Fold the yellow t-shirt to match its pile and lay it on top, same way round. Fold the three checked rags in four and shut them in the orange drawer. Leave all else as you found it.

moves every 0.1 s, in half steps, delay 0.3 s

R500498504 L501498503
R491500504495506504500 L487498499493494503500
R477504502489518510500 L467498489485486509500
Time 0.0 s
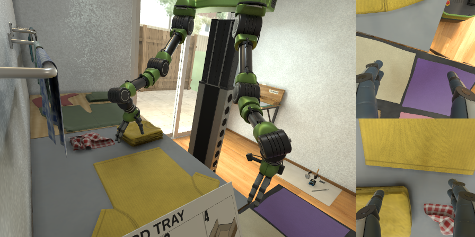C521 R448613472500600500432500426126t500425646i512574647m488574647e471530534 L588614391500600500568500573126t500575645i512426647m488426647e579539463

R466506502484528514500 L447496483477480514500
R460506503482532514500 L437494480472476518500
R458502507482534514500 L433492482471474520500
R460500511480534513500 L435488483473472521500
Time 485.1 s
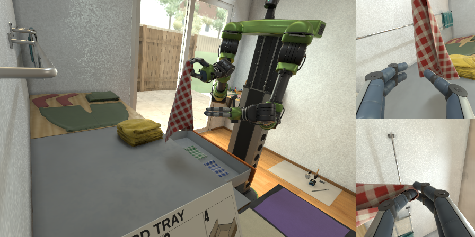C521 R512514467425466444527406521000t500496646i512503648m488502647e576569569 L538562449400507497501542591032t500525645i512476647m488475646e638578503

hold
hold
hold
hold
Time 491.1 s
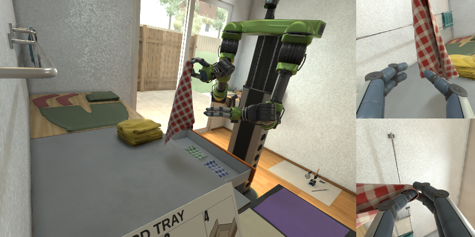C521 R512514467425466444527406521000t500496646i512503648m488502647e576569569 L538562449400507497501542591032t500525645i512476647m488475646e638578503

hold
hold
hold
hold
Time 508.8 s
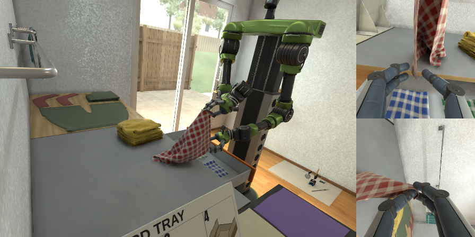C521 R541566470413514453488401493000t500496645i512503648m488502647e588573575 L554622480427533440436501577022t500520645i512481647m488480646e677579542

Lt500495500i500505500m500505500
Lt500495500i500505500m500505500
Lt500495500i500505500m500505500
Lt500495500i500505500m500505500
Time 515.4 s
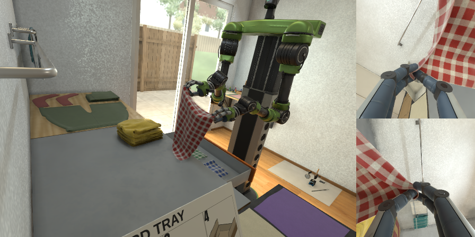C521 R514547500417490444508400506000t500496645i512503648m488502647e583581602 L549569462426493433465589529000t500502645i512497647m488496647e668581536

R490494515495498504500 L489456498479502492500
R490492515 L489454498479502492500
R490494515497498505500 L489454498479502492500
R490492515497498505500 L490454496479500492500
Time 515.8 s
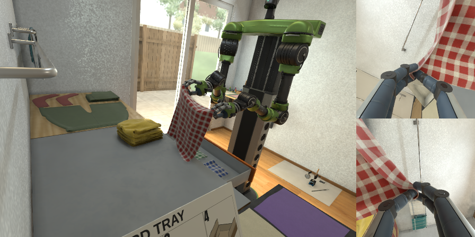C521 R512546502418488444510401507000t500496645i512503648m488502647e584582604 L547562462425488435470594518000t500502645i512497647m488495647e665582534

R490492515497498505500 L489456498479500492500
R490488515497498505500 L488454500479502492500
R490486512497498505500 L487454501479502492500
R490486512497498505500 L487452501479502492500
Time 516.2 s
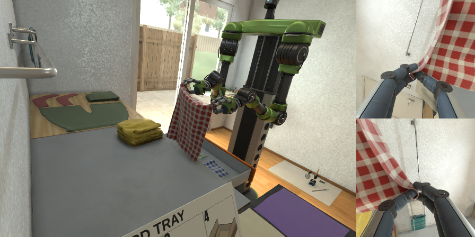C521 R510545505419484443512401509000t500496645i512503648m488502647e584582607 L545554461424485437475597507000t500502645i512497647m488495647e661582532

R490486512497498505500 L487452501479502492500
R491488514497498505500 L488456500479502492500
R494492510 L492468502
hold
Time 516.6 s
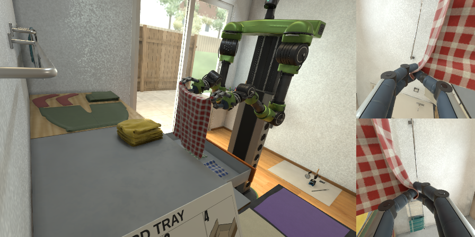C521 R508543506421481442515402511000t500496645i512503648m488502647e584582608 L543547461422481440480598495000t500502645i512497647m488495647e656583529

L499492502498500499500
hold
L502498501
hold
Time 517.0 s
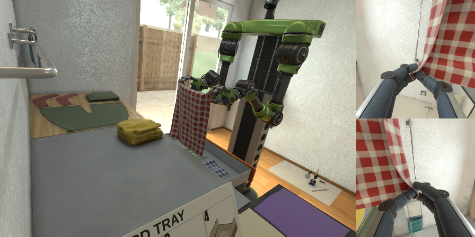C521 R507542508421479442516402512000t500496645i512503648m488502647e584582609 L541542461421479442483598488000t500502645i512497647m488495647e654583528

hold
hold
hold
hold
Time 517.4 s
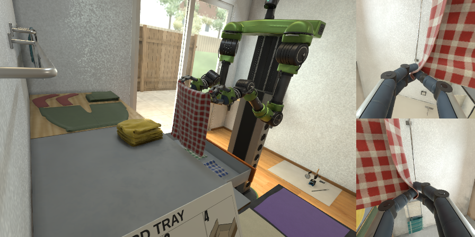C521 R507542508421479442517402512000t500496645i512503648m488502647e584582609 L541542461421479442483598488000t500502645i512497647m488495647e653583528

hold
R503498499 L502500501
hold
hold
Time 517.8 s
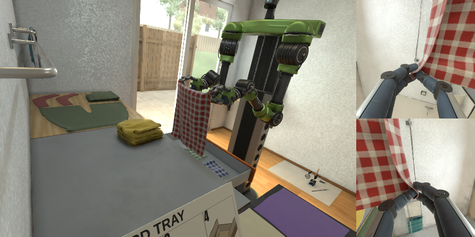C521 R507542508421479442517402512000t500496645i512503648m488502647e584582609 L541542461421479442483598488000t500502645i512497647m488495647e653583528

hold
L503498502
hold
hold
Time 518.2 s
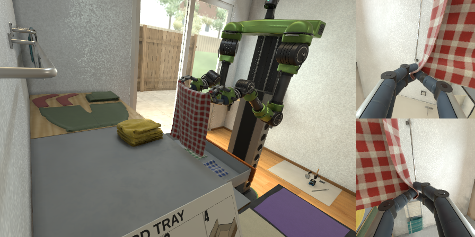C521 R507542507421479442517402512000t500496645i512503648m488502647e584582608 L541542461421479442483598488000t500502645i512497647m488495647e653583528

L502498501
hold
hold
hold
